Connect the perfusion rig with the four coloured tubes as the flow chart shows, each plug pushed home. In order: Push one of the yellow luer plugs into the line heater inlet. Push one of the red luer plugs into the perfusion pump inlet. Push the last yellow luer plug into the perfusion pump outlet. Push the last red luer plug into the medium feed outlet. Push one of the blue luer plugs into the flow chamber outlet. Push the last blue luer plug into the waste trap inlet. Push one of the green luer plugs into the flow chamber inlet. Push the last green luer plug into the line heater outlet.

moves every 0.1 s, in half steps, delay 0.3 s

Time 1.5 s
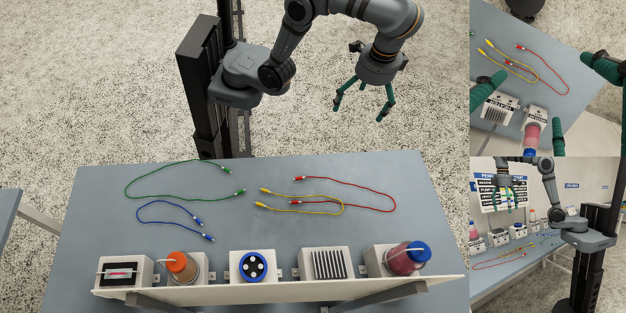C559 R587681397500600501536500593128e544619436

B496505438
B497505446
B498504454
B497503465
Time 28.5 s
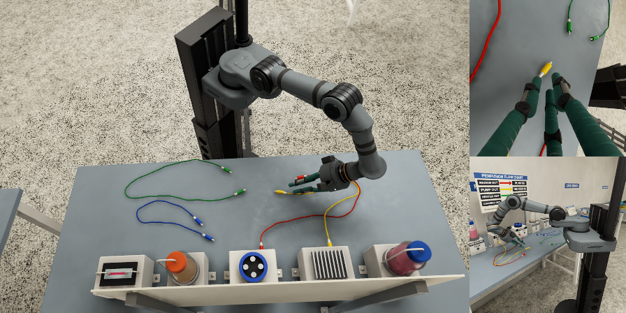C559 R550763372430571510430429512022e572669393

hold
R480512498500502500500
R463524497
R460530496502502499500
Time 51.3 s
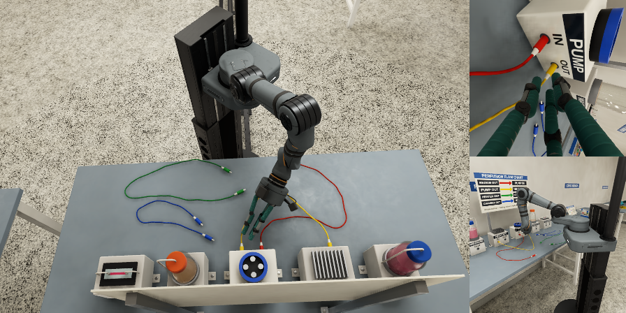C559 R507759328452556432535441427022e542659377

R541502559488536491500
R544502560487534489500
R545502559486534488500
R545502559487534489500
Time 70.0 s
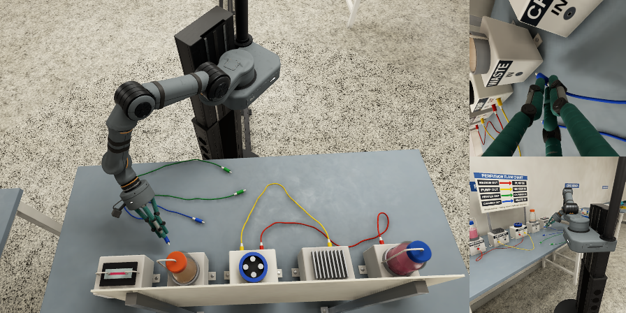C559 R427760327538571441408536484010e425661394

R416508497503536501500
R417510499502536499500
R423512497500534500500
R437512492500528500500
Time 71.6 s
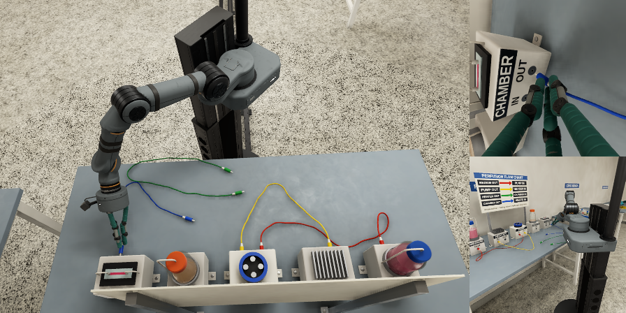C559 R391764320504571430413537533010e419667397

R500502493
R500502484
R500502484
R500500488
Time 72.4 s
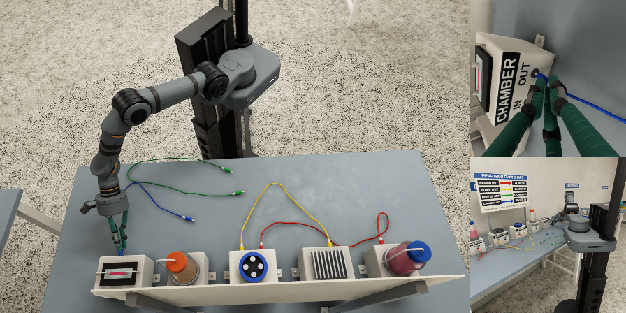C559 R391764317504571430413537533010e419669395

R505500485497498499500
hold
hold
R507500477496500500500
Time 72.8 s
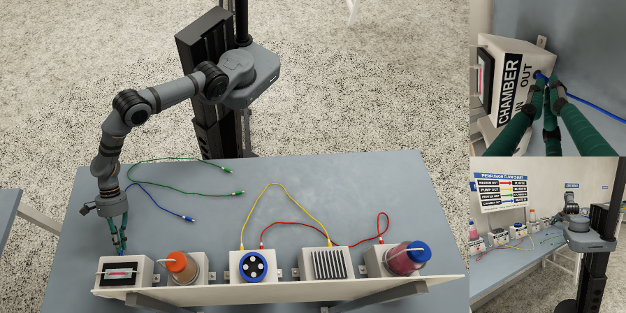C559 R391764316504571430413537533010e420670394

R508500467
R509500469
R508500474
R505500481
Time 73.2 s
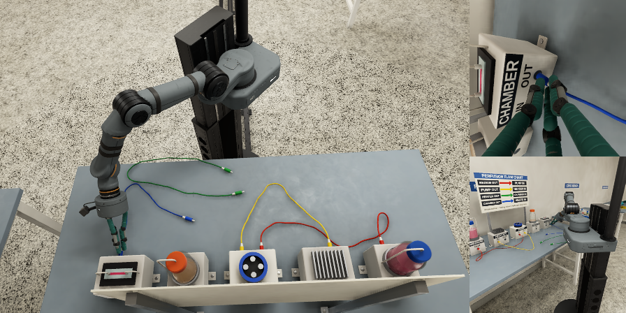C559 R392764315504571429413538533010e420670394

R503500489498498501500
R501500497501498502500
R500500504503500501500
R500500504
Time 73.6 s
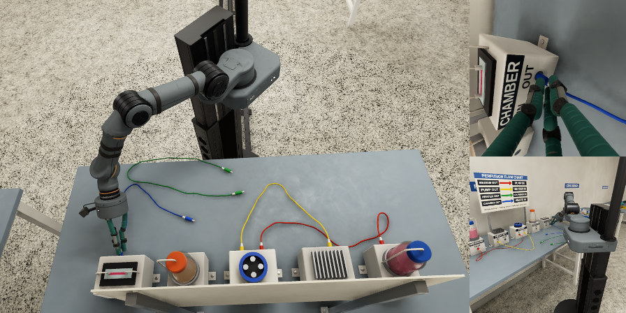C559 R392764314504571430413537533010e420671394

hold
hold
R499500505502498499512
hold
R499502505500500500500
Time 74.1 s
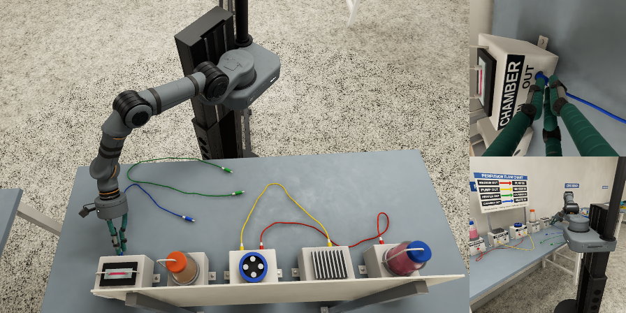C559 R392764314504572430413537533010e420670394

R499500503
hold
hold
R501494502
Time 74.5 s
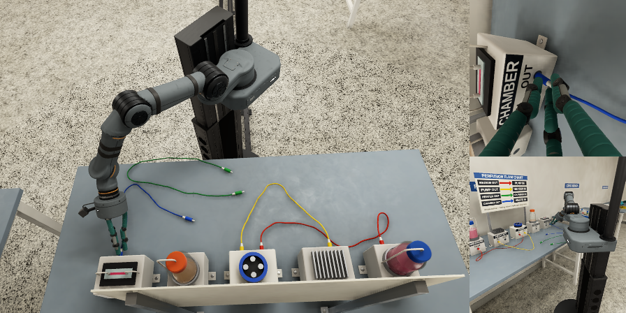C559 R391764315504572431413537533022e420670394

R502482508
R511474519500494500500
R523472530500482500500
R534480538500472500500
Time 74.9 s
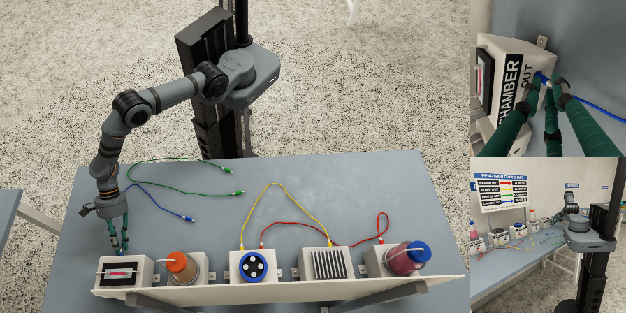C559 R391764315504572431413537533022e420669394

R540496539500468500500
R545506536500464500500
R546506533500462500500
R545504536500464500500
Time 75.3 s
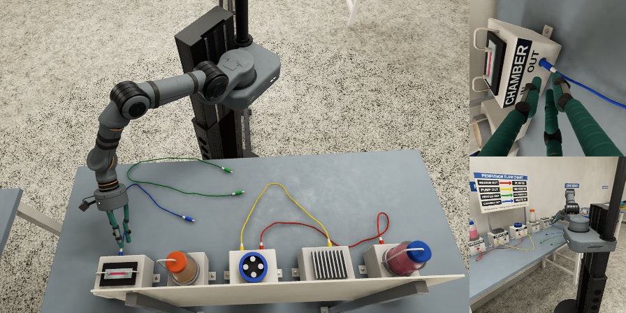C559 R396759321512572432410536522022e419663398

R544502539500464500500
R545500540500462500500
R544500539500464500500
R546502537500464500500
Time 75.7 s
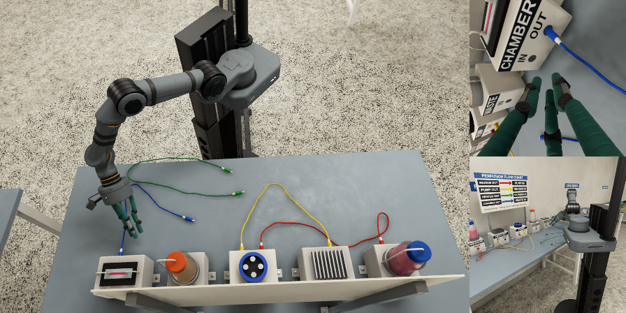C559 R405759328527572436407536501022e417664400

R548504536500464500500
R545504536500464500500
R544504534499464498500
R542504535499464498500
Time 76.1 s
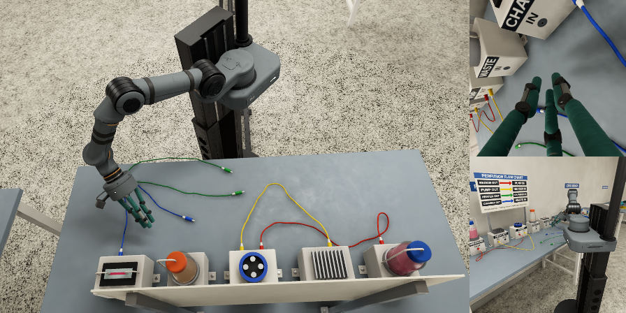C559 R416760337545572447411535472022e415664401

R542502538500464500500
R542504535502464499500
R544508530501468497500
R539516518499476498500
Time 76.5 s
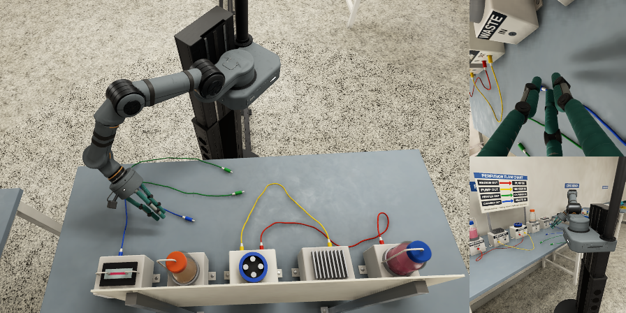C559 R425760345558571460421535449022e415666400

R529522506500486500500
R521520499502492499500
hold
R500502500500500500500
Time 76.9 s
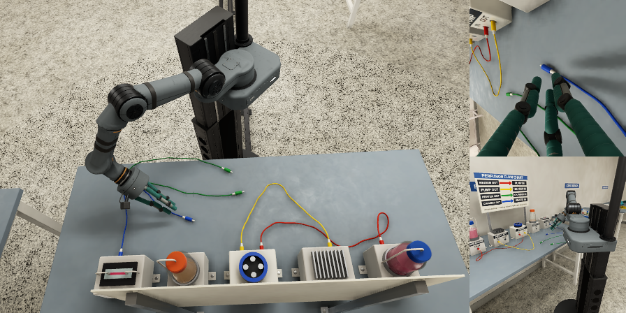C559 R433762351565571474434535433022e417668398

hold
hold
hold
R514512489
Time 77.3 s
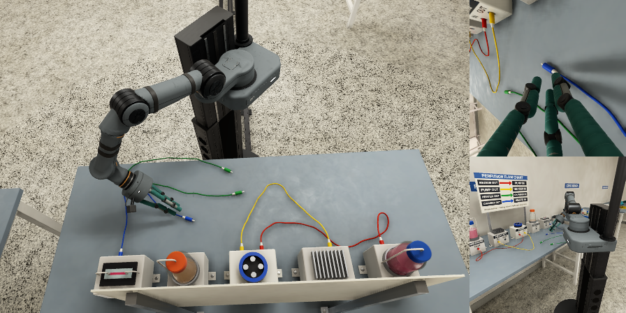C559 R437765351567571477438536430022e418670396

R529524478
R532530476500502500500
R524530481
R512526493
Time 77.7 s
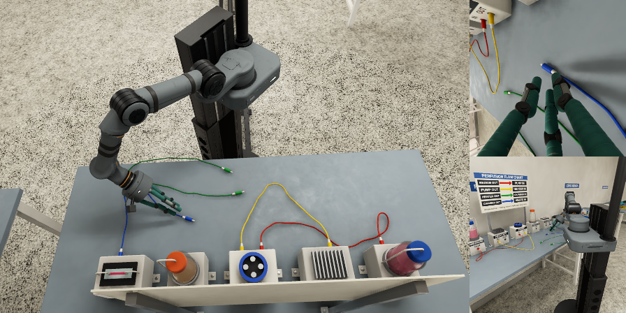C559 R437766351567571477438536430022e418670395

R502520499
R498514501
R499508498
hold
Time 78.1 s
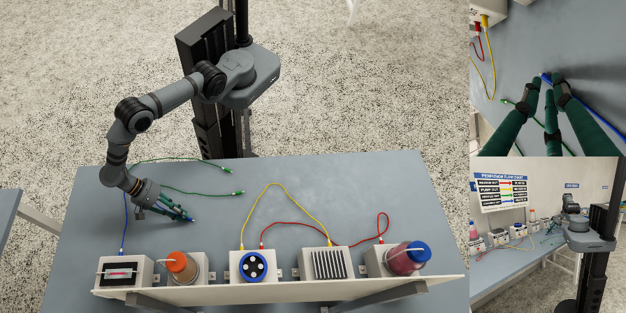C559 R443772347567571477437536431022e420674391

hold
R499508498501500502490
R499508498501500502490
R499508498500500500490
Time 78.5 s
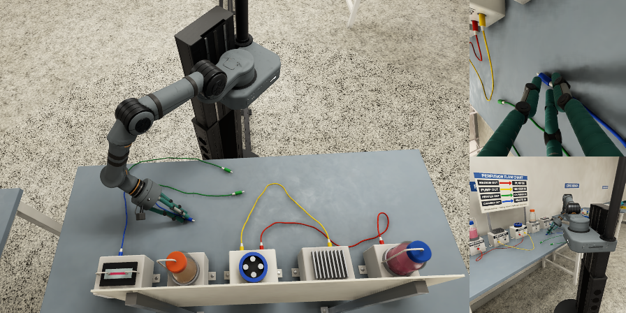C559 R443773347567571476438536431022e420676391

R500506500500500500483
hold
hold
hold
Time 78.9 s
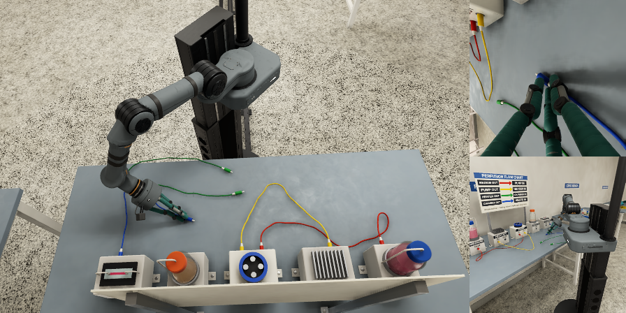C559 R443774347567571476437536431012e420676391

R502502499
hold
hold
hold
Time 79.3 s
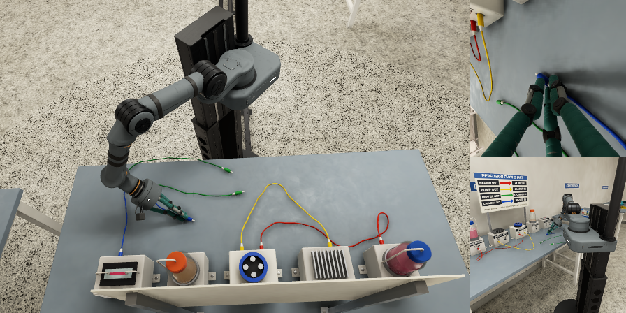C559 R443774347566571476437535431011e420676391

hold
R502488499500502500500
R502474496502506499500
R504468491502514496500
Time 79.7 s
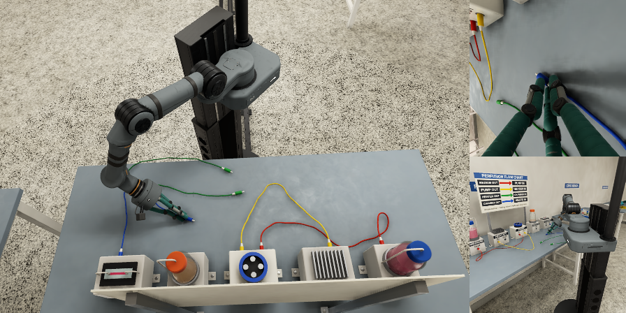C559 R443774347566571476437535431010e420676391

R508474486501522495500
R510484482502530492500
R511492479501534490500
R510496478502534492500
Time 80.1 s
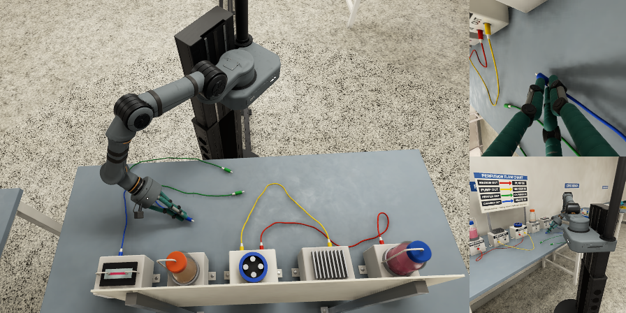C559 R443769346565570472432537436010e421671392

R508496479504534491500
R509494480505534492500
R509490480505534492500
R511490479505534492500
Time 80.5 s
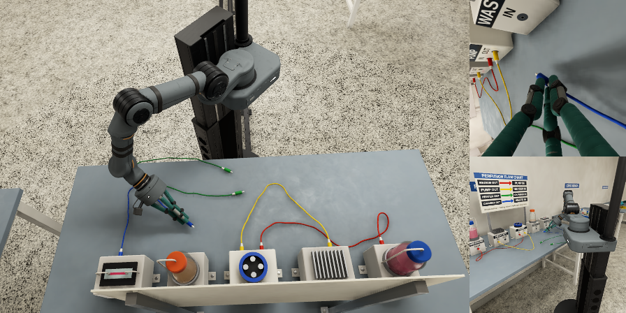C559 R446767341561567457421543455010e422667393

R509490476505534492500
R509490476506534494500
R511488475508534493500
R511492479508534493500
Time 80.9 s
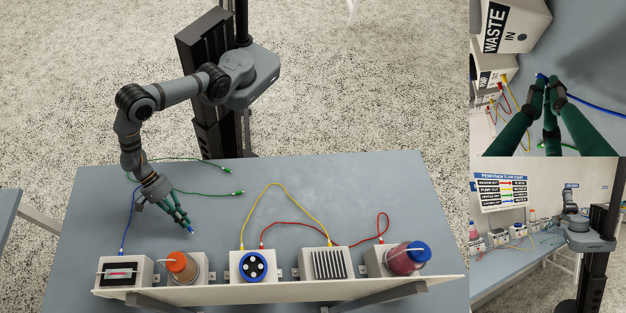C559 R448765337551566445415549479010e425662393

R511494479506534494500
R510496482506534494500
R510498485508534493500
R508502483507530496500
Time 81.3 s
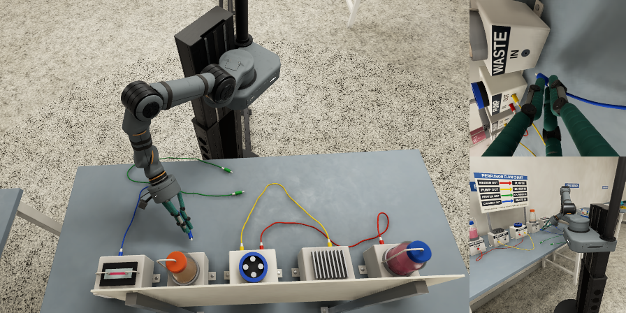C559 R450763332539567436415553504010e431658391

R509506480507526496500
R508506474505518497500
R503506470502512499500
R502504476
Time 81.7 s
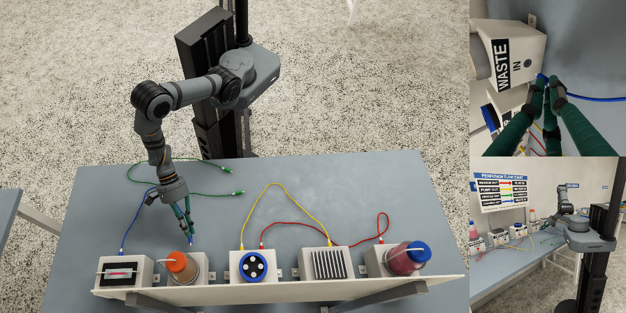C559 R452763328526569432421556527010e440655388

R499500487
hold
R500500500
hold
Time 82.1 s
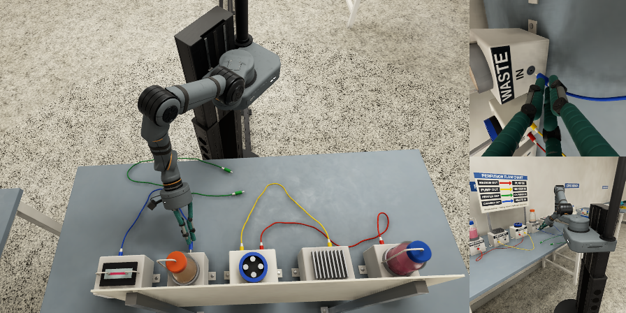C559 R453764323521569431424556534010e445655384

hold
R501500490
R501500483
R502500485
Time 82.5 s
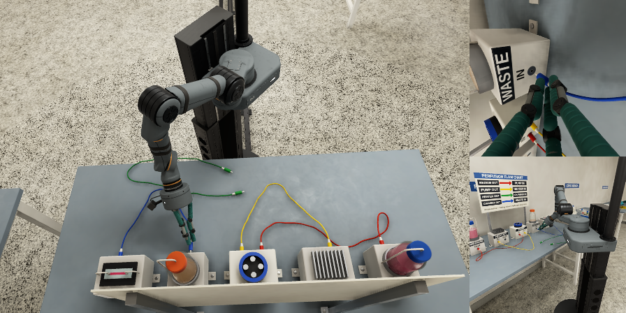C559 R453764322521569431424556533010e445656384

R500500488
R500498488
R500498488497500499500
R501498486496500500500
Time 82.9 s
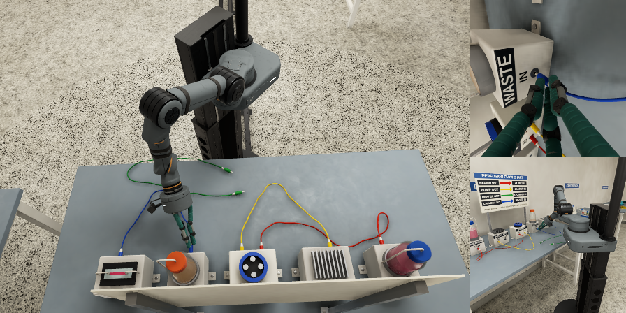C559 R453764320521569431424556533010e446656383

R501498483496502500500
R502498485
R502498487496500500500
hold
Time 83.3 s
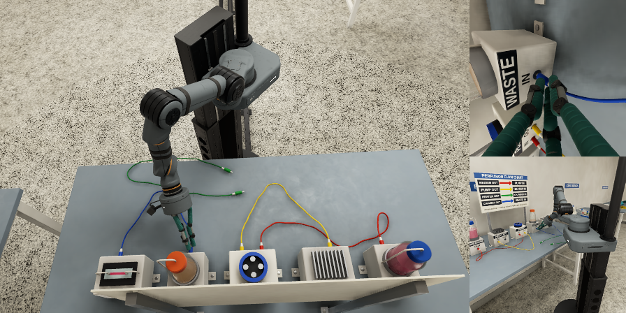C559 R453764318521569431424556533010e446657382

hold
R503498477
R503498470496500500500
R503498470494500501500
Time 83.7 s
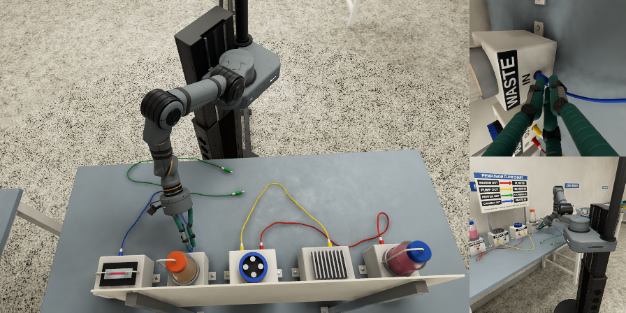C559 R453764318521569430425557533010e447657382

hold
R503498482496498500500
R501498490497498499500
R501500497500500500500
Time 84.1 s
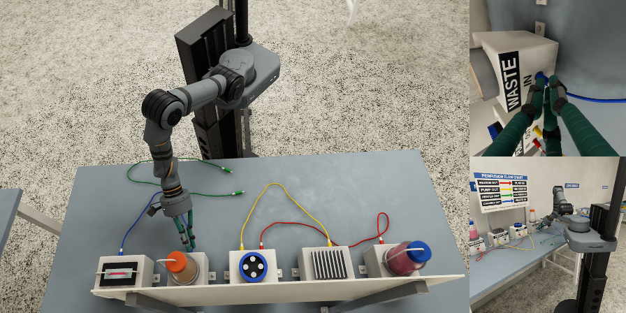C559 R453764317521569430425556534010e447657381

R500500504
R499500505500500500500
hold
hold
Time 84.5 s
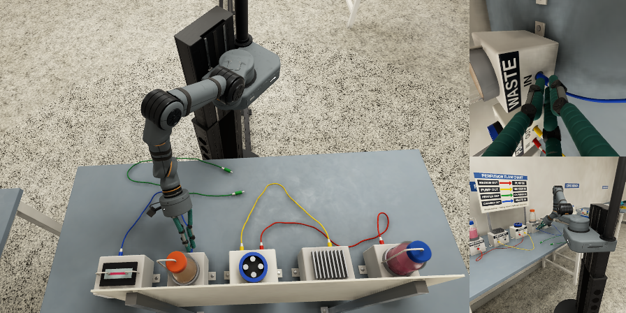C559 R453764317521569431424556534010e447656381

R500500504503500501512
hold
hold
hold
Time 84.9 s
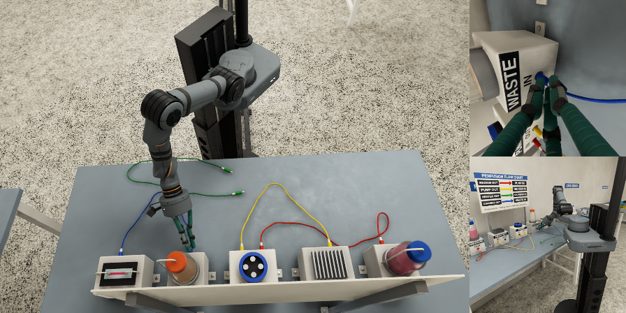C559 R453764317521569431424556533010e447657382

R498498501
R498490504
R497478511502498503500
R499474522511496510500
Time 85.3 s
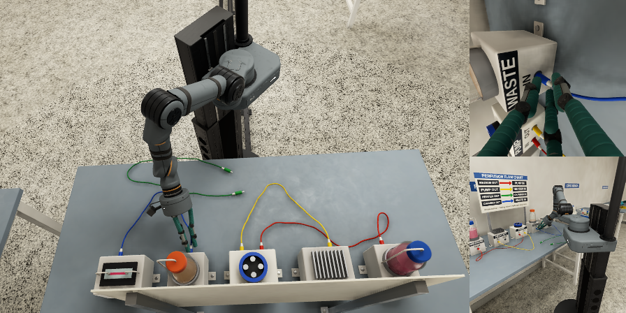C559 R453764317521570432424556534022e447656382

R503478531518492517500
R505486532522490521500
R510494532526490524500
R511502533527492528500
